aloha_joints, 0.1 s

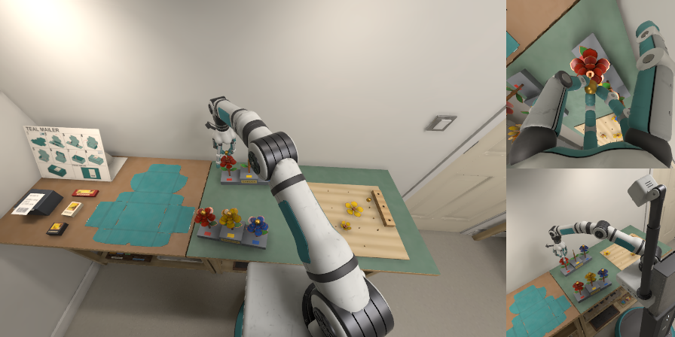R joints -31 60 48 0 72 117, 683 369 225, 0 -1 -100, 6 -100 1, 17, tips 0 -16 146, 94 -30 143, 10 14 146, -10 13 147, -94 -30 143. Torso joints 802. Base. Camera 21 195 894, 64 4 -76, 7 -100 0
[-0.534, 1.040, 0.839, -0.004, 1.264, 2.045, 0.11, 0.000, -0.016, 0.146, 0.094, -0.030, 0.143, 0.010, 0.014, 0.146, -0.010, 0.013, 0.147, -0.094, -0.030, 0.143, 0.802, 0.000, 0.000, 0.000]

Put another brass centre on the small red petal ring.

[-0.539, 1.061, 0.839, -0.001, 1.238, 2.050, 0.02, 0.000, -0.013, 0.145, 0.094, -0.030, 0.143, 0.007, 0.011, 0.144, -0.008, 0.009, 0.144, -0.094, -0.030, 0.143, 0.802, 0.000, 0.000, 0.000]
